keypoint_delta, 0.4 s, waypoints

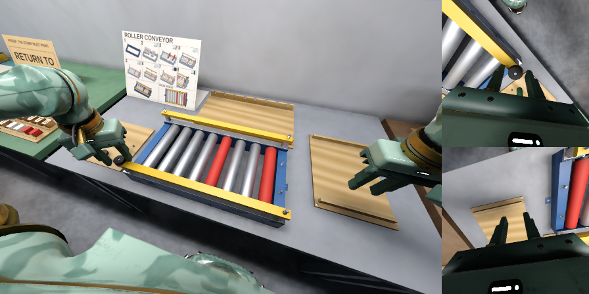R 320 309 133, 1 100 1, -95 1 30, 33. L -291 349 232, 0 100 0, -96 0 -27, 44. Base. Head 17 52. Camera 466, 0 78 62, 100 0 0

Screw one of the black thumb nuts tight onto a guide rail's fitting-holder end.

R500500500 L500500500545500502456500501 B500500500 E499500
